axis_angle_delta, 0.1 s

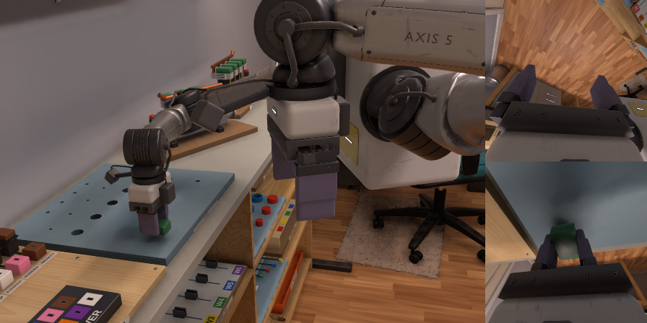R 470 -55 955, 0 0 -100, -45 -89 -1, 34. L 284 440 1239, 0 0 -100, 0 -100 0, 94. Base. Camera 417 943 1476, -13 -92 -37, -99 16 -5

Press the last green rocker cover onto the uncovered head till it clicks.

right position: -1.1 -4.0 1.1; rotation: 0.00 0.00 -1.00 2.0; gripper: 0.0
left position: 0.0 0.0 0.0
base: 0.0 0.0 0.0
